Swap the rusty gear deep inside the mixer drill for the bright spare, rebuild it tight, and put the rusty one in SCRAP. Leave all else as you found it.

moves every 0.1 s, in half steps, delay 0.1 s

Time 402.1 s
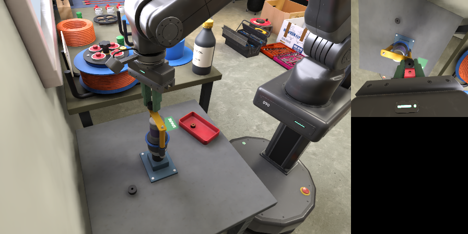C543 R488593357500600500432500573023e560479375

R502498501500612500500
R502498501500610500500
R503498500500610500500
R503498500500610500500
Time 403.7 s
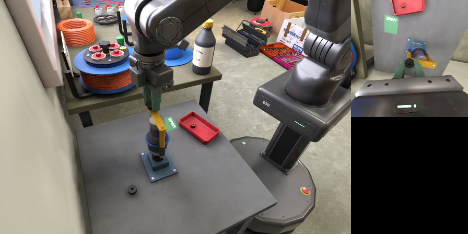C543 R488593357500600500563500423023e560479375

hold
hold
R503498500500500500513
hold
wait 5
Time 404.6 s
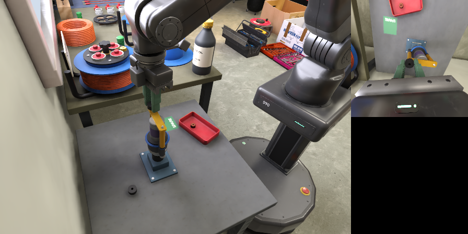C543 R488593357500600500562500422023e560479375

hold
hold
hold
R502498501500474500500
R502498501500430500500
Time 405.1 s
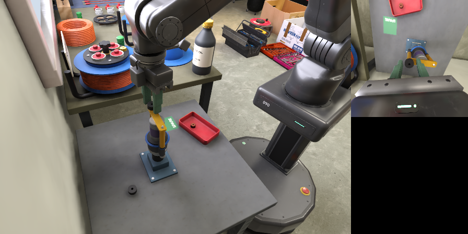C543 R488593357500600500564500423036e560479375

R502500501500400500500
R502500501500392500500
R502498501500390500500
R503498500500388500500
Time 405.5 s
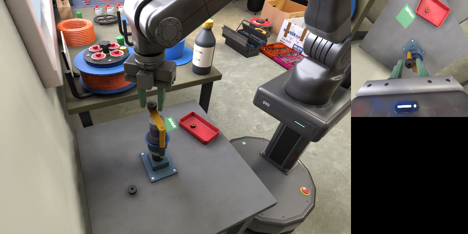C543 R488593357500600500599500486036e560479375

R503498500499388502500
R502498501500390500500
R502498501500390500500
R501500498500390500500
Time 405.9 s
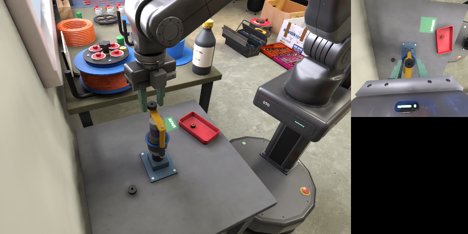C543 R488593357500600500577500564036e560479375

R503498500500390500500
R502498501500390500500
R502498501500390500500
R502498501500388500500
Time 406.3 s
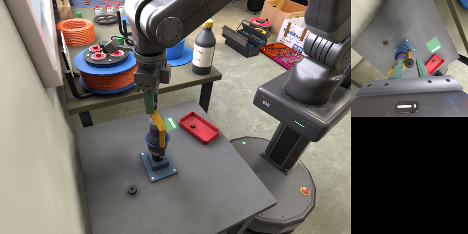C543 R488593357500600500504500600036e560479375

R503498500500388500500
R503498500500390500500
R502498501500390500500
R502498501500390500500
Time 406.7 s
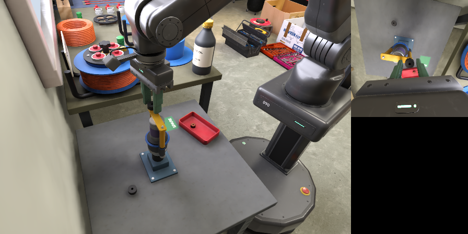C543 R488593357500600500428500570036e560479375

R502500501500390500500
R503500500500388500500
R503498500500388500500
R503498500499390502500
